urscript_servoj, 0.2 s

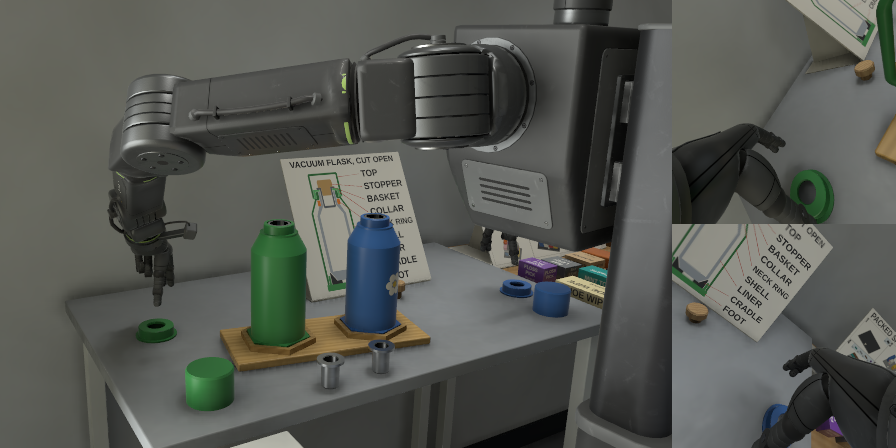R joints 107 84 -147 126 20 -50 94, 399 -365 99, 0 0 -100, 96 -29 0, 81, tips 12 -10 103, 20 88 105, 5 88 105, -9 34 56, -18 33 50. L joints 82 42 -117 65 120 -24 -29, 629 264 82, -1 -1 -100, -82 57 1, 81, tips 13 9 103, 20 -87 105, 5 -88 105, -8 -34 55, -18 -33 50. Torso joints 752. Base. Camera -402 738 501, 74 -62 -26, -63 -77 3
servoj([1.8699, 1.4586, -2.5670, 2.2054, 0.3476, -0.8808, 1.6372]) # right
rq_move(0) # right
set_thumb([0.012, -0.010, 0.103]) # right
set_index([0.020, 0.088, 0.105]) # right
set_middle([0.005, 0.088, 0.105]) # right
set_ring([-0.009, 0.034, 0.056]) # right
set_little([-0.018, 0.033, 0.050]) # right
servoj([1.4362, 0.7342, -2.0338, 1.1298, 2.0857, -0.4256, -0.5079]) # left
rq_move(0) # left
set_thumb([0.013, 0.009, 0.103]) # left
set_index([0.020, -0.087, 0.105]) # left
set_middle([0.005, -0.088, 0.105]) # left
set_ring([-0.008, -0.034, 0.055]) # left
set_little([-0.018, -0.033, 0.050]) # left
set_torso([0.752])
set_base([0.000, 0.000, 0.0000])

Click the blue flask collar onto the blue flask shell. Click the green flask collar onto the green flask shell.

servoj([1.7073, 1.5327, -2.4774, 2.0028, 0.2908, -0.6385, 1.5594]) # right
set_thumb([0.011, -0.010, 0.103]) # right
set_index([0.020, 0.089, 0.104]) # right
set_ring([-0.009, 0.034, 0.055]) # right
set_little([-0.017, 0.033, 0.050]) # right
servoj([1.3561, 0.6888, -2.0368, 1.0245, 2.1312, -0.3625, -0.5354]) # left
set_index([0.020, -0.088, 0.105]) # left
set_base([0.000, 0.000, -0.0002])
